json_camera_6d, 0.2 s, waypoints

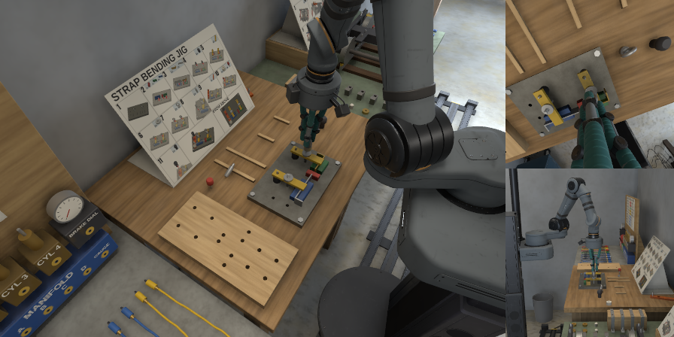R 149 -82 875, -1 64 77, 24 -74 62, 13. Base. Camera 741, -2 -63 -77
{"arm": {"position": [0.149, -0.082, 0.875], "rotation": [-0.970, -0.189, 0.151, 0.242, -0.742, 0.625], "gripper": 0.013}, "base": [0.000, 0.000, 0.000]}

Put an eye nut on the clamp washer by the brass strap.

{"arm": {"position": [0.152, -0.082, 0.876], "rotation": [-0.970, -0.199, 0.140, 0.242, -0.746, 0.620], "gripper": 0.007}, "base": [0.000, 0.000, 0.000]}
